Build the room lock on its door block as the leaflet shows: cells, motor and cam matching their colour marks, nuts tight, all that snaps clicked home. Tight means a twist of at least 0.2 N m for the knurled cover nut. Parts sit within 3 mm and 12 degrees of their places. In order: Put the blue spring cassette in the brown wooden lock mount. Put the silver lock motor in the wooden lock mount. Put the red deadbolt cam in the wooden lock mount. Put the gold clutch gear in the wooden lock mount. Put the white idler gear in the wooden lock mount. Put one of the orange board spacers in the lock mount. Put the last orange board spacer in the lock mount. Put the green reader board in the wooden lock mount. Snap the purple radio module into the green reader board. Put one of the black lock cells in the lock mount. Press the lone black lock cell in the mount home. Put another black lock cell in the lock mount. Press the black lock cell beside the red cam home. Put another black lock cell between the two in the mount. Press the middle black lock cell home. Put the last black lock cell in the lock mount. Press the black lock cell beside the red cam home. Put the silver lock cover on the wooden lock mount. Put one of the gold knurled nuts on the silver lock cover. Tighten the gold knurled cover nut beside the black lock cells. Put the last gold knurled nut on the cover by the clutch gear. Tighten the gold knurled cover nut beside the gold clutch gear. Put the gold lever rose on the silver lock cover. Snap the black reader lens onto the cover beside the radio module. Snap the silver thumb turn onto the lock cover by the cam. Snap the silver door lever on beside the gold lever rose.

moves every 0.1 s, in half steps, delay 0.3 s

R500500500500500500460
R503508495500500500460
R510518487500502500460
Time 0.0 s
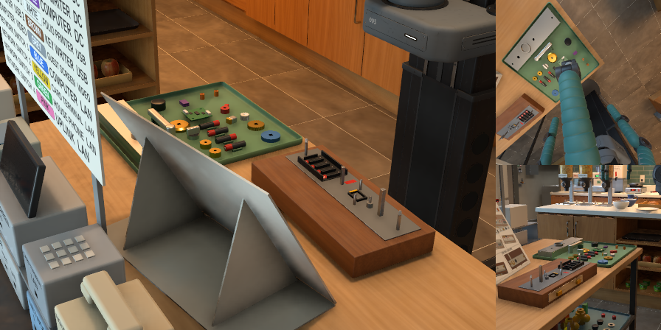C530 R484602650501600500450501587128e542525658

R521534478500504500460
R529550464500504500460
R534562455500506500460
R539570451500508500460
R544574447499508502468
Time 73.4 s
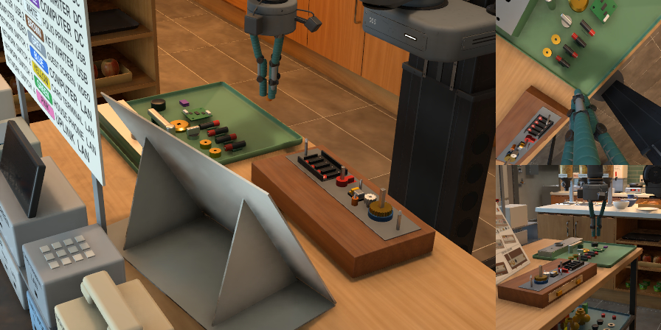C530 R516654601500600501463499593010e545530616

R559500407497494501500
R559500407498494499500
R559500407498496499500
R559502407498496499500
R556504408
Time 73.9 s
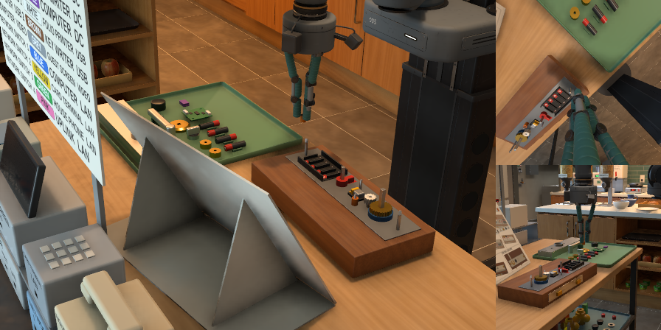C530 R533654576499600500458499591010e557532601

R558508409498496499500
R554518416
R546528429
R529532452497500501500
R512530477
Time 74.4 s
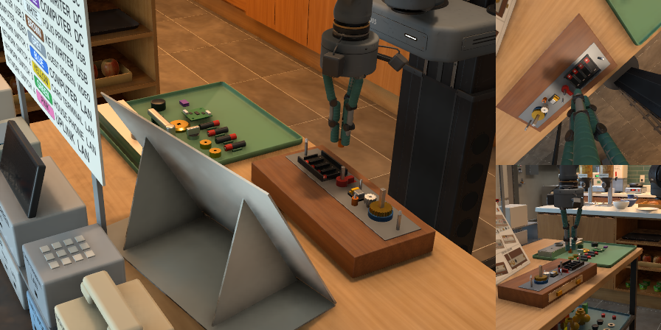C530 R549655551500600501455499589010e567538586

R502522492
hold
R499502502
hold
hold
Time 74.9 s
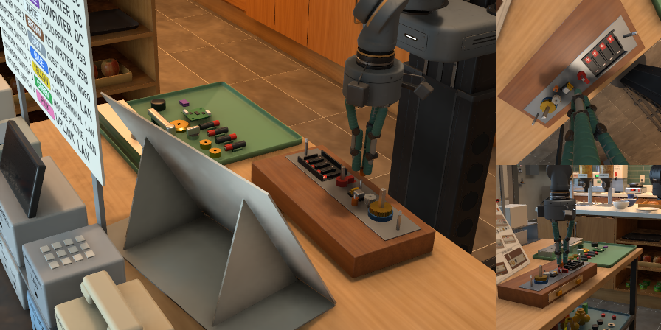C530 R557663539500600500455500589010e571545576

hold
R497508501
R497516501
R500518500
R500514500
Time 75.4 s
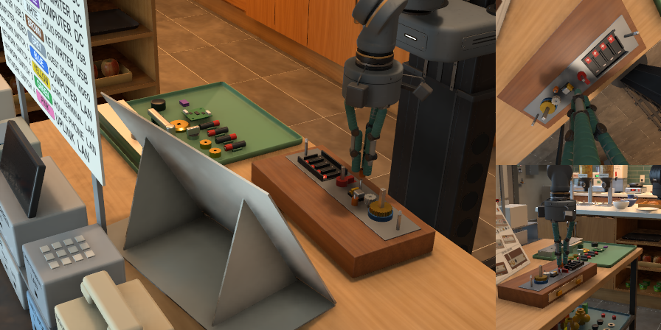C530 R557663539500600500455500589010e571545576

hold
hold
hold
R500512500
R500522500
R500522500
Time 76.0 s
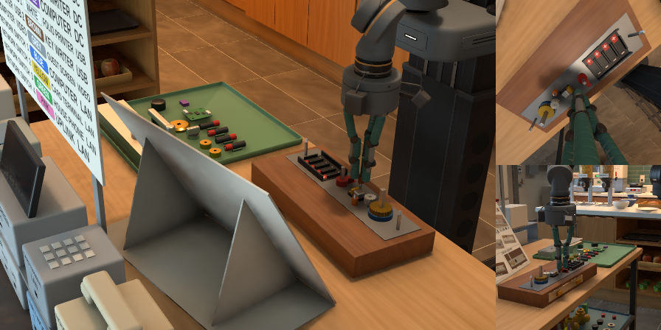C530 R556666539500600500455500589010e570547574

R500516500
hold
hold
R500506500500500500513
hold
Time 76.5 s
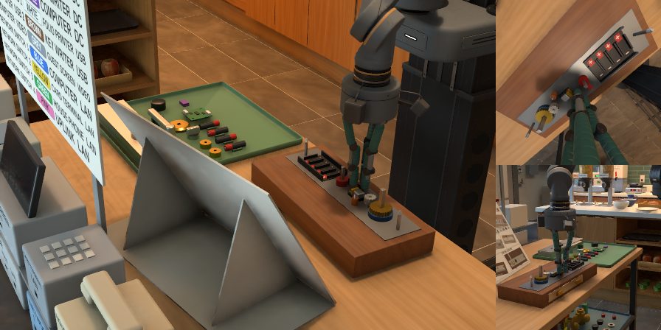C530 R556670539500600500455500589010e569549572

hold
hold
R500496500
R500484500
R500470500
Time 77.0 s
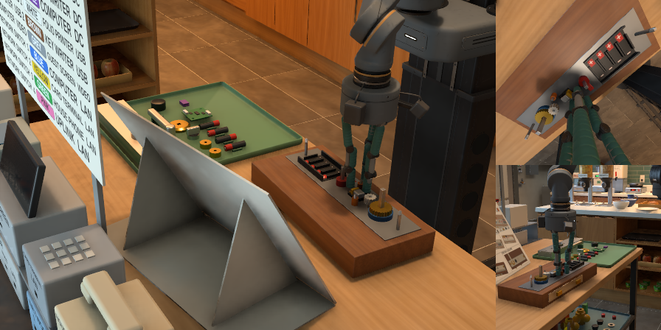C530 R556671539500600500455500589023e569549572

R502464501
R502464501
R500474500
R498484499
hold
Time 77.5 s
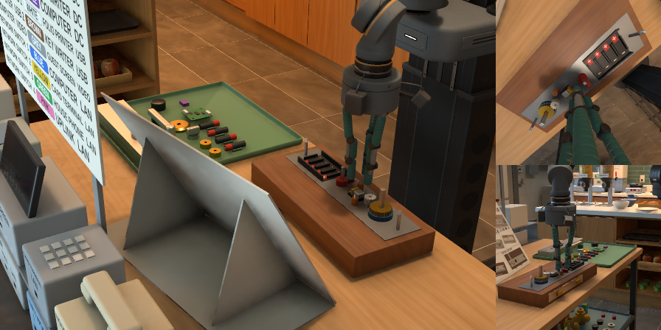C530 R557666539500600500455500589023e570546575

hold
hold
R492490509500500500540
R482480522500500500540
R465478542501504498540
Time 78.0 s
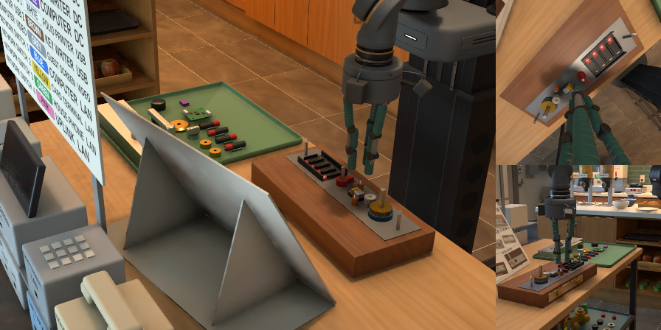C530 R556661539500600500455500589023e571544577

R450482558501506498540e477480537
R439490573500508500540e469482542
R435494580502510501500
R431498582502510501500
R429500581502510501500
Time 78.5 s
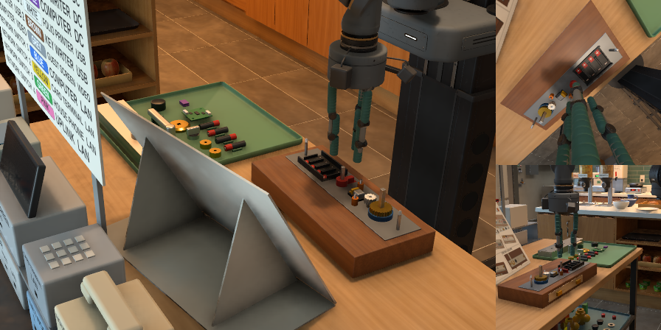C530 R549657548500600500457501590044e567539583

R432500580503512499500
R433500583501512498500
R431500582500512500500
R431500582502514501500
R434500581502514501500
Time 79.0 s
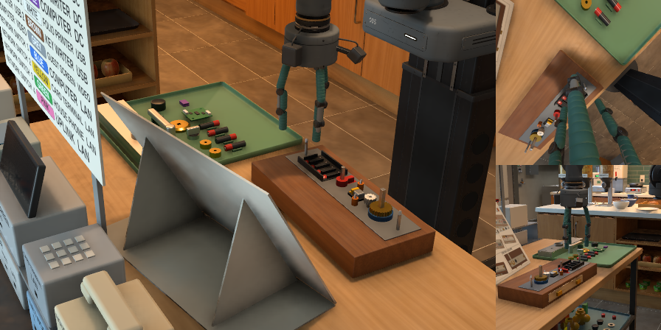C530 R530656570500600500466500594075e555536596

R431500582502514501500
R431500582502512501500
R431500582502512501500
R432500580500512500500
R432500580500512500500
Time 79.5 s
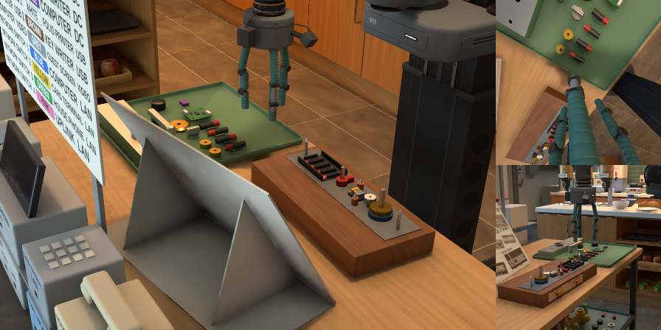C530 R511656592500600500478500598075e541535610

R430502584502514501500
R432502580502512501500
R435510580502510501500
R435522580502510501500
R439540573499510502500
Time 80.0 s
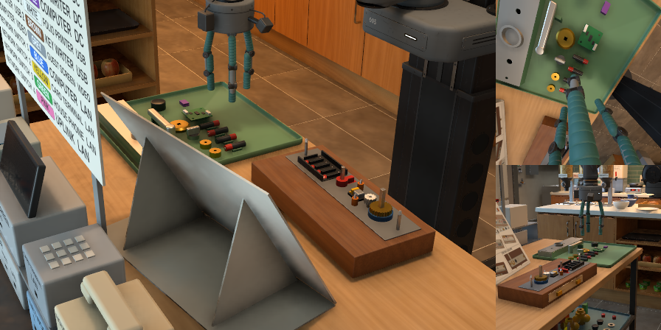C530 R492657615500600500490500599075e528537625

R446558561499508502500
R463566541
R479566522501504503500
R490552508501502503500
R499536502
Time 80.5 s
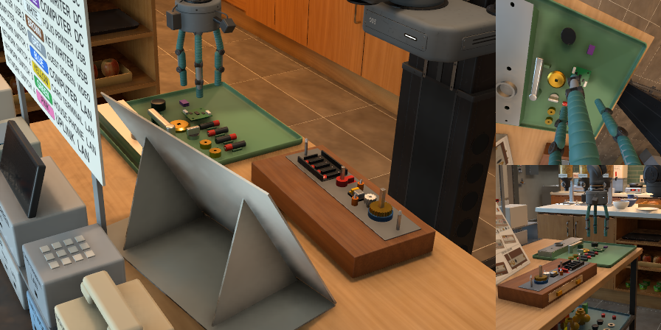C530 R475665635501600499499501600075e512546638

R500518500
hold
hold
hold
hold
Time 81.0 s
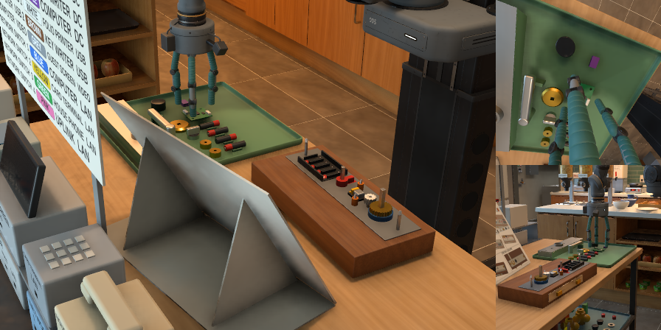C530 R472678638500600500500500600075e505555640

R502512501
R504522500
R503524499
R500520500
hold
R500504500
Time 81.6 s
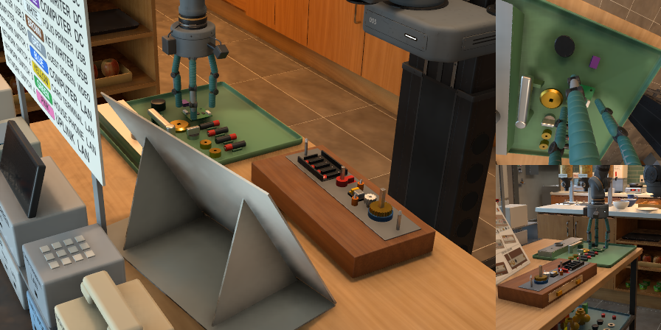C530 R472680639500600500500500600075e504556640

hold
hold
hold
R500500500500502500477
hold
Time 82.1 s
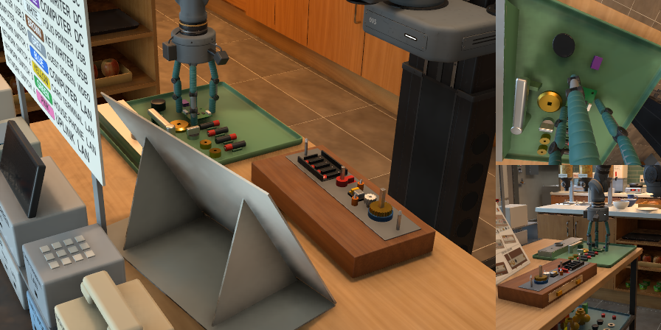C530 R472683638500600500500500600075e503558640

R500500500500500500500
hold
hold
hold
hold
hold
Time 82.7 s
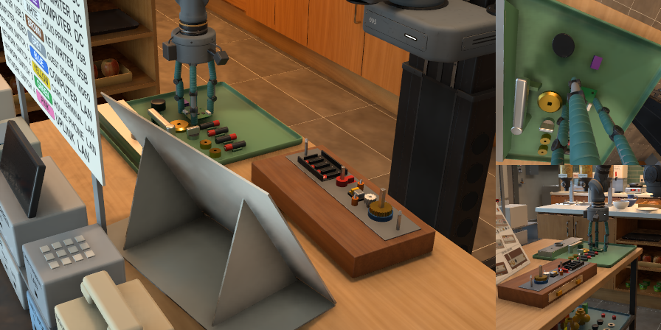C530 R472683638500600500501500600063e503558640

R500490500
R500474500
R500450500
R501426498
R509410489
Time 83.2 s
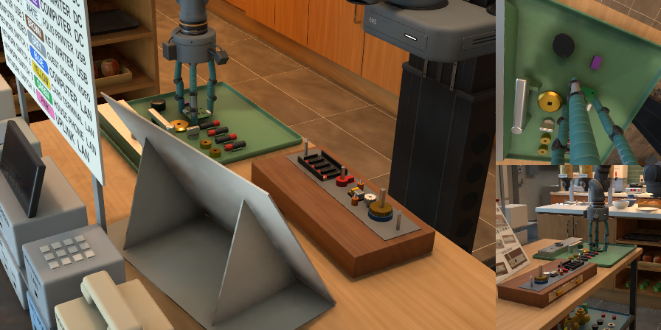C530 R472682638500600500501500600063e503558640

R520404475
R535414454
R549434436
R557454422501502498500
R564476415
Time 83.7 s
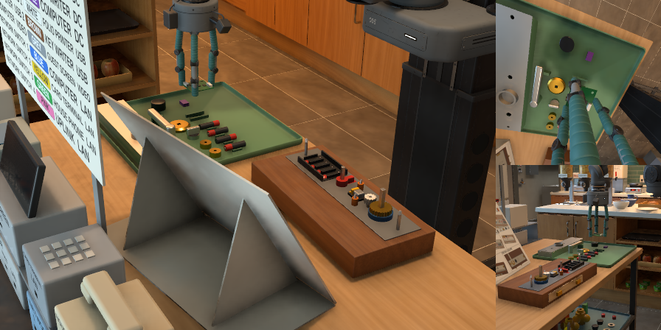C530 R474662636499600499501501600062e514544639

R566490411
R567496410
R567500410
R567500410498502499500
R566500411
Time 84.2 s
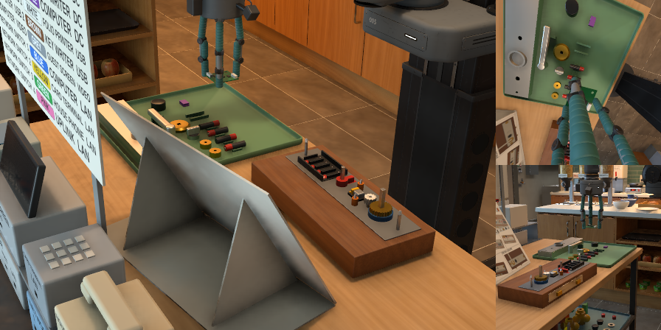C530 R490650615499600500502500600062e531535626

R566500411
R566500411
R566500411
R566500411498502499500
R566500411
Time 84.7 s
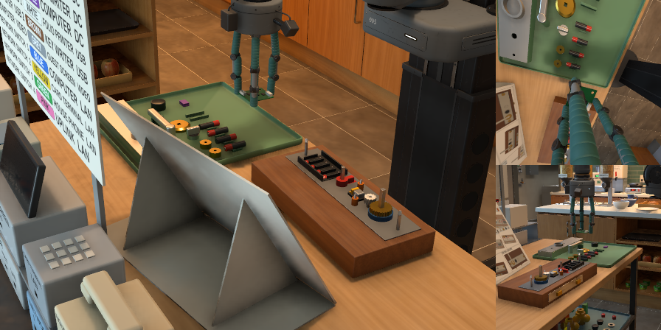C530 R509650591500600500503500600062e544533611

R566500411
R566500411
R565500413
R566500411
R566504411498502499500
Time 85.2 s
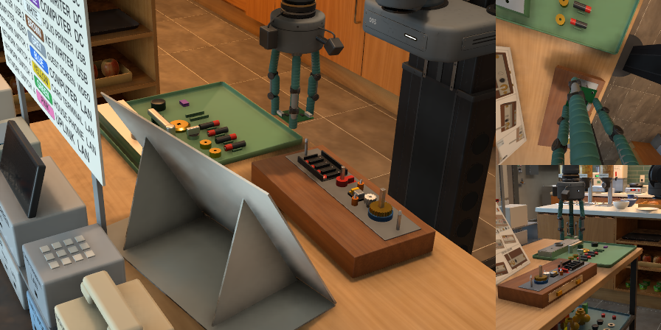C530 R527650566500600500504500600062e556535597

R565510413
R560520422
R548532438
R531536458
R513534480
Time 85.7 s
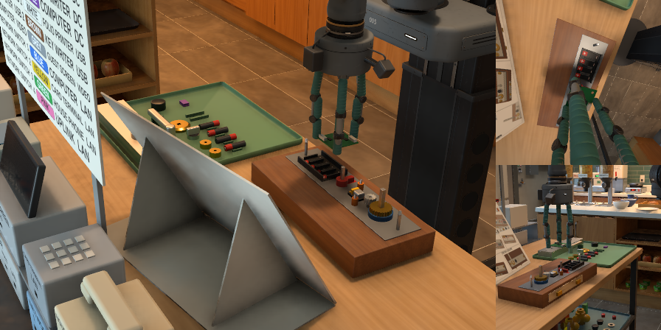C530 R546651542500600501505499600062e567540582

R501524494
R497510501
hold
hold
hold
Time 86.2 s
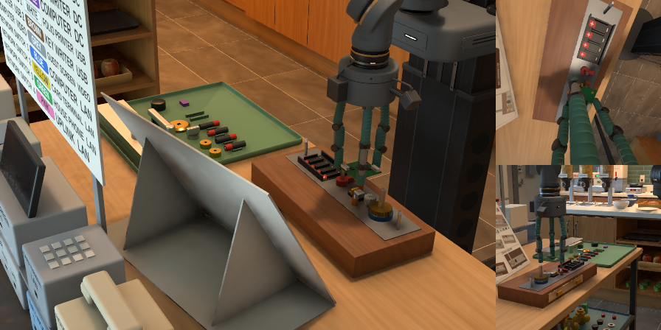C530 R553660532500600500505500600062e570547574

hold
R500514500
R501528498
R501534498500502500500
R501534498
R500526500
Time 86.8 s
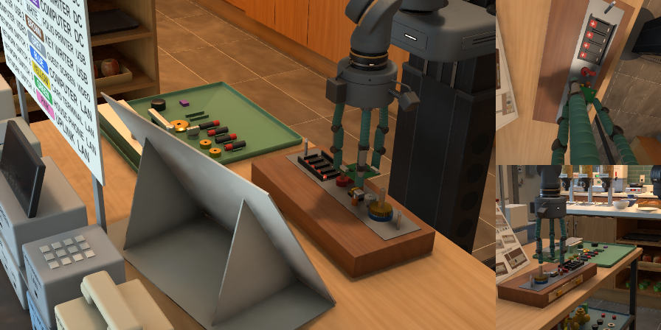C530 R553661533500600500505500600062e570548573

R500518500
R500514500
R500512500
hold
hold
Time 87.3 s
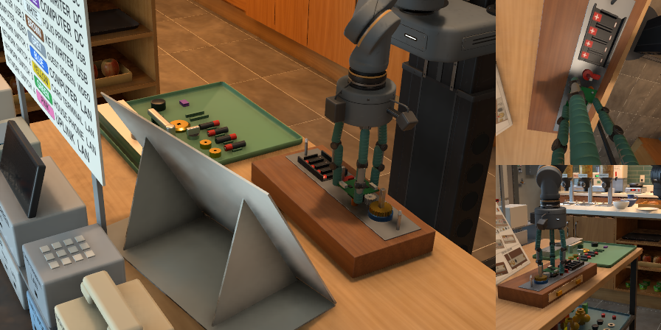C530 R553669532500600500506500600062e568552570

R500504500500500500510
R500504500500500500506
hold
hold
R500490500
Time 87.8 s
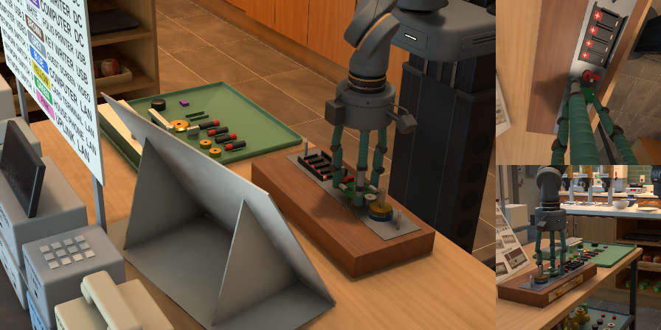C530 R553670532500600500506500600065e568553569

R500476500
R499458502
R499442502
R491440515
R476450535
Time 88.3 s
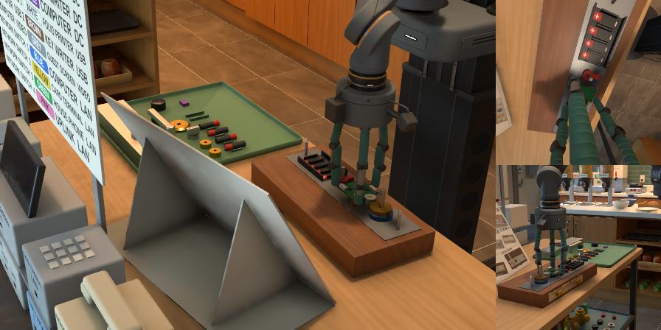C530 R553668532500600500506500600069e569552570

R460464558
R448476576
R443486585e474474550
R441494588502498501500
R445498586
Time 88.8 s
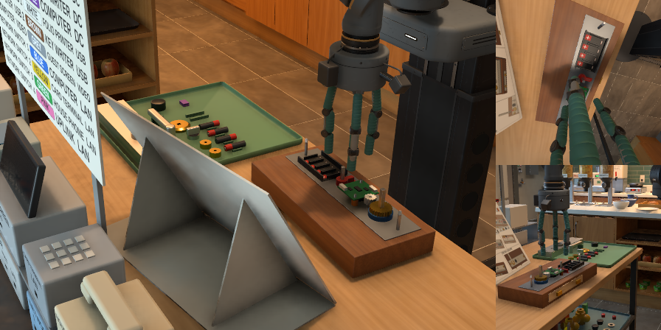C530 R548654540500600500506500600069e568542580

R439500587
R439502587
R439502587
R443500585503498499500
R441500588
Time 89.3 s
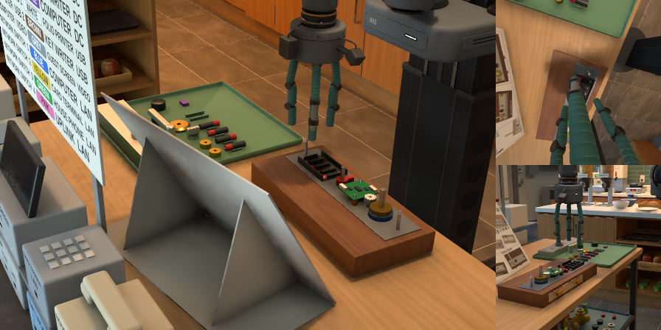C530 R532652563500600499505501600069e559535594

R441500588
R441500588
R443500585502498501500
R442500587
R441500588
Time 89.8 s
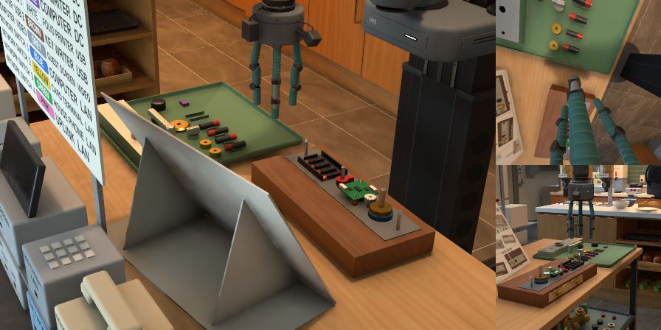C530 R516652587500600500504500600069e547533608

R441500588
R442500587500498500500
R442500587
R442500587
R440500585502500501500
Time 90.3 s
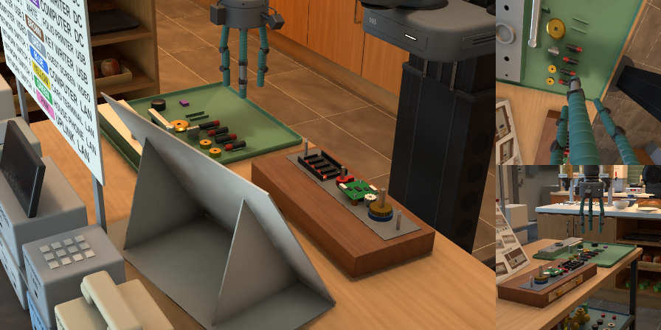C530 R499652611500600500503500600069e536533623

R440502585
R441504588
R443514585502498501500
R445528581
R452548571
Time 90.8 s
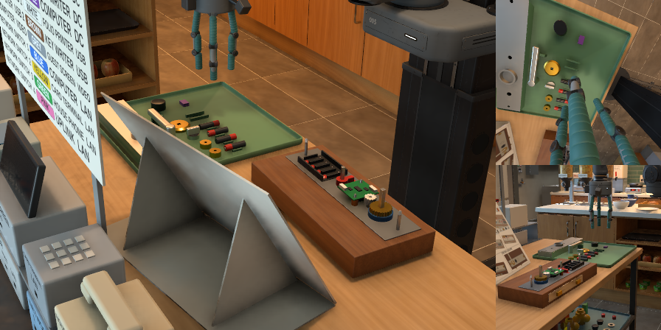C530 R483653635500600500501500600069e524536638

R460570558
R471578539
R485574521
R493560507
R497542501
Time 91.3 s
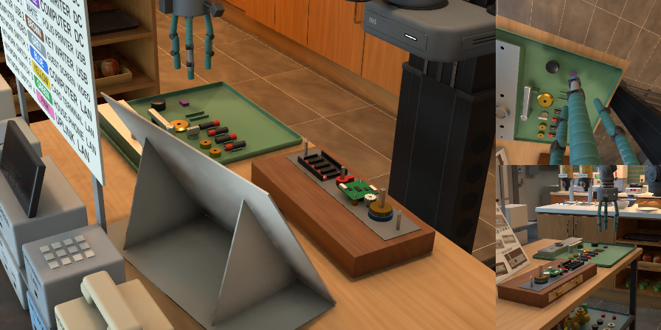C530 R469663656501600500501500600069e509547652

R499524497
R501510498
hold
R500500500
hold
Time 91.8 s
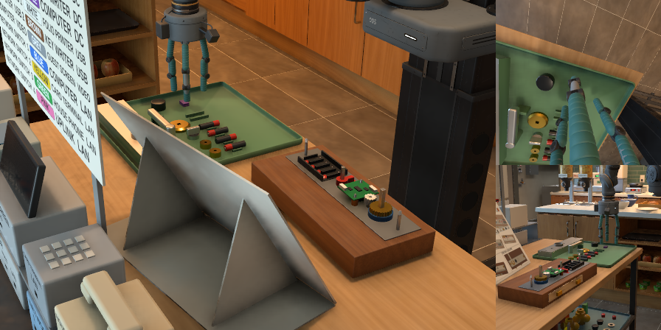C530 R467678659500600500500500600069e502556655

hold
R500500500500500500473
hold
hold
hold
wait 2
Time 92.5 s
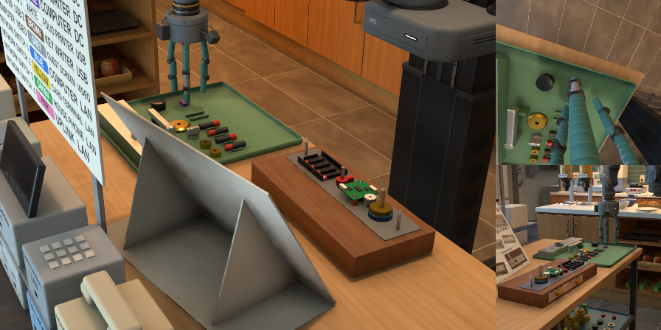C530 R467678659500600500501500600063e502557655

R499504497
R499512497
R499518497
R498518499
R498514499
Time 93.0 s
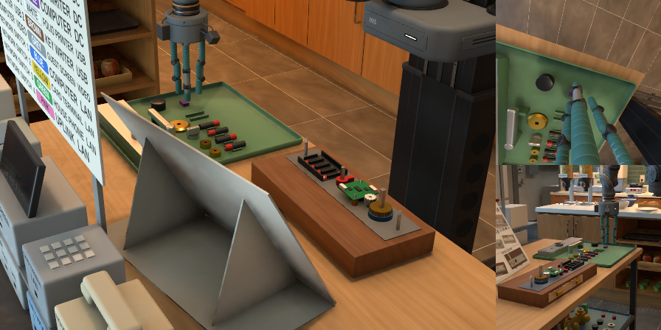C530 R467678659500600500501500600042e502557655

hold
hold
hold
hold
hold
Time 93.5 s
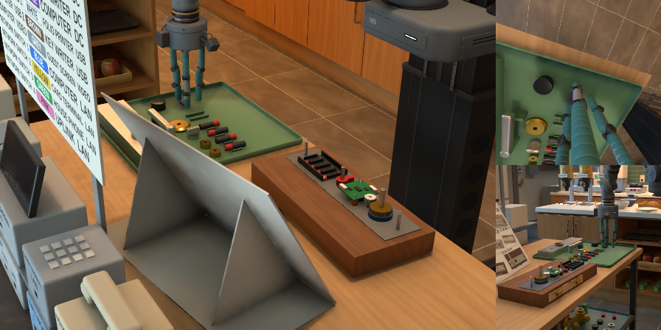C530 R466682658500600500501500600042e500560655

R500502500500500500475
hold
R500500500
hold
hold
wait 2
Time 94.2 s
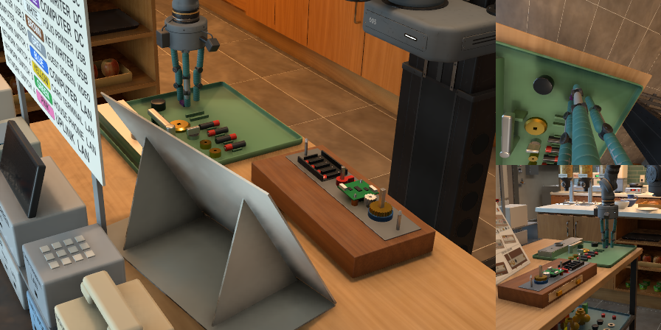C530 R467682658500600500501500600029e500560655

hold
R500492500
R500476500
R501454498
R506432494
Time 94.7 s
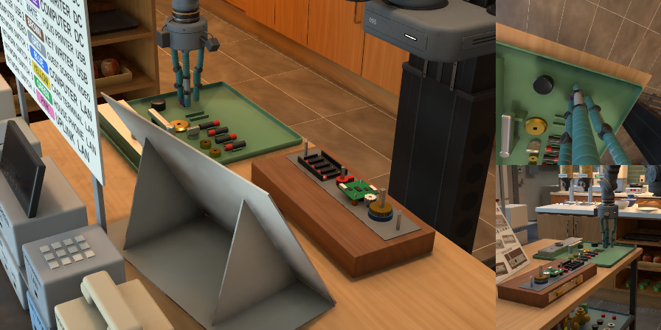C530 R467682658500600500501500600028e500560655

R516420482
R527418463
R539428444499502497500
R550448430
R556468420
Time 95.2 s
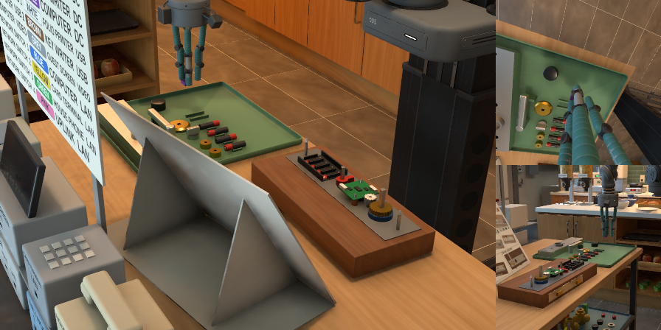C530 R469665655499600500501500600028e507549653

R558484416
R561494413
R562500414
R561500416
R562500414498502499500
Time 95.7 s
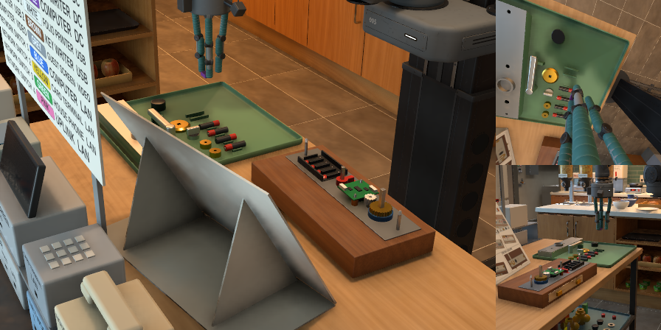C530 R483655635500600500501500600028e522537640

R562500414
R560500414
R561500413
R561500413
R562500414500502500500
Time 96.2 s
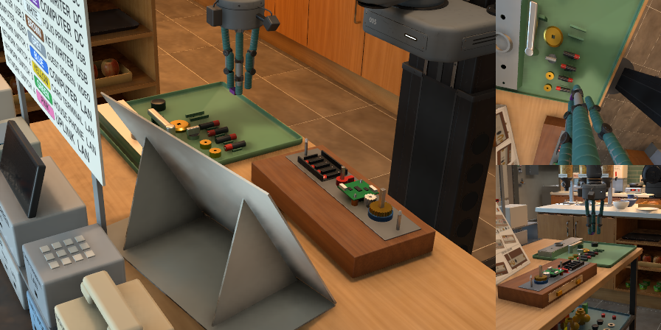C530 R500655612500600500503500600028e533534624

R562500414
R560500415
R560500415
R561500416
R561500416
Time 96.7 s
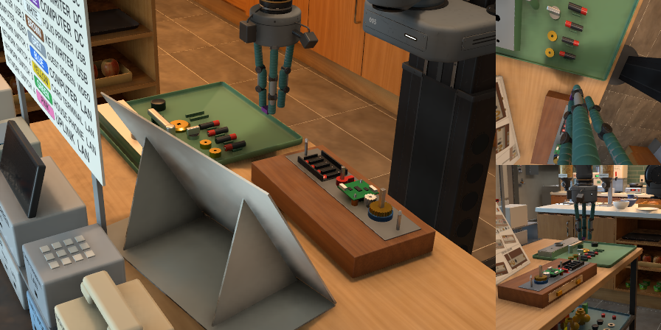C530 R518655588500600501504499600028e546533609

R560500414
R562500414498502499500
R562500414
R560502415
R560506414
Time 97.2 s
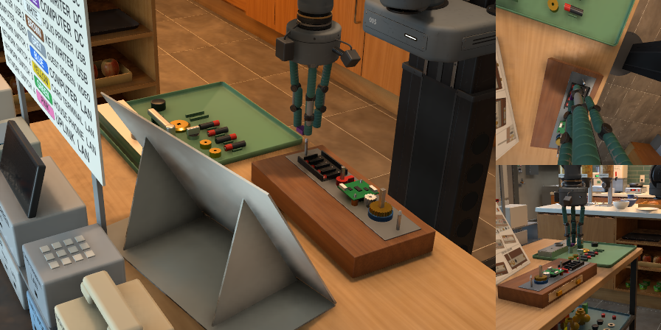C530 R535655564500600501504499600028e558535595

R560510417497500501500
R555520426
R544530440
R527534460
R512532481
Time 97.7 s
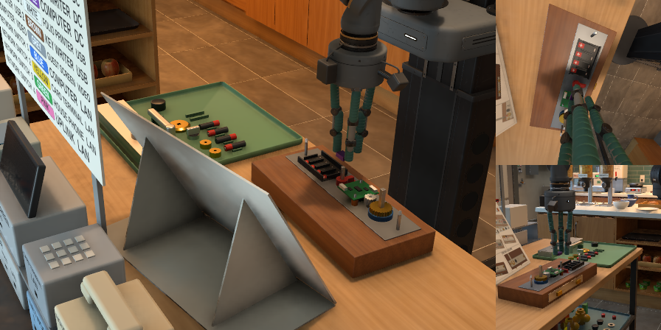C530 R552657541500600501505499600028e569541581

R503522495
hold
R499502502
hold
hold
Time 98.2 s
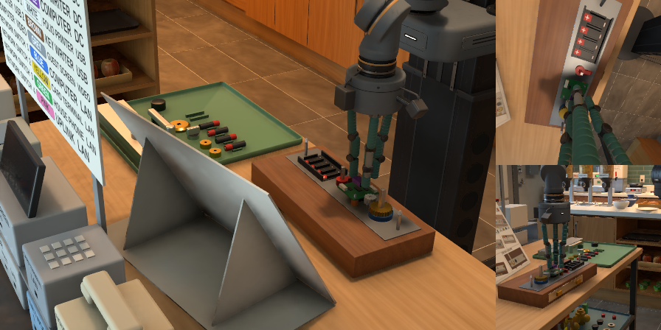C530 R557664534500600500505500600028e572548573

hold
R497508501
R497516501
R500516500
R500510500
R500504500
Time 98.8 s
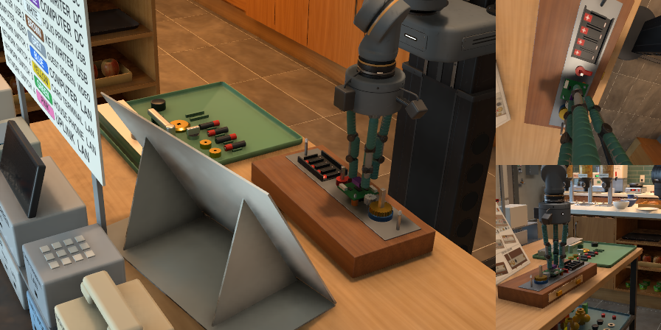C530 R557665534500600500505500600028e572548572

hold
hold
R500510500
R500516500
R500520500
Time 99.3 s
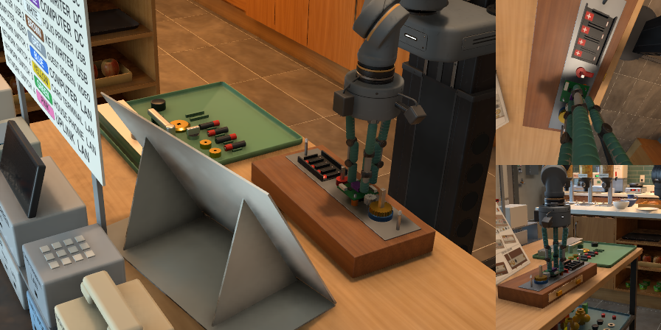C530 R556667534500600500505500600028e571550571

R500524500501500498500
R500526500
hold
hold
hold
